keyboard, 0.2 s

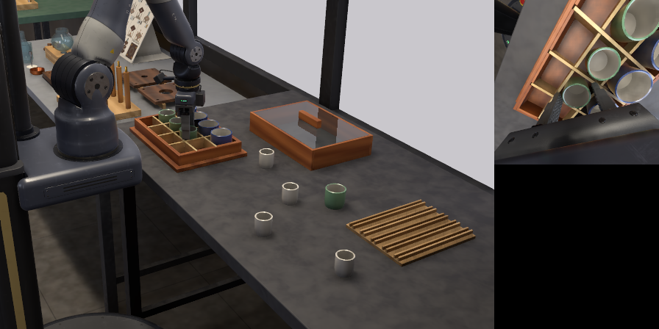R -142 733 1701, 0 100 0, 10 0 99, 59. Base. Camera 790, 1 44 90, 100 -3 0

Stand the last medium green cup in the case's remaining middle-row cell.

> d1 r5
